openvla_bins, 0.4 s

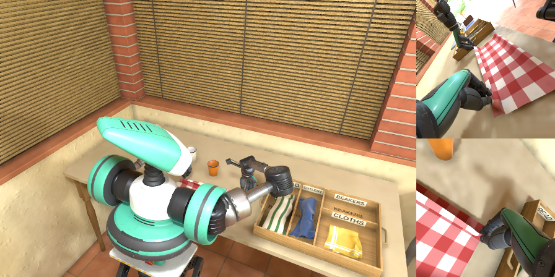R 182 293 1517, -19 97 16, 39 -8 92, 0, tips 13 38 125, 21 49 125, 4 50 126, -13 47 122, -28 49 109. L -135 216 1646, 12 86 49, -89 -12 43, 0, tips 12 -37 125, 21 -49 125, 4 -48 125, -13 -47 121, -28 -49 110. Base. Camera 1915, -1 -84 -54

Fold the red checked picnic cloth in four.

127 127 126 128 128 128 0 128 128 128 128 128 128 128 128 128 128 128 128 128 128 128 128 127 126 128 128 128 0 128 128 128 128 128 128 128 128 128 128 128 128 128 128 128 128 128 128
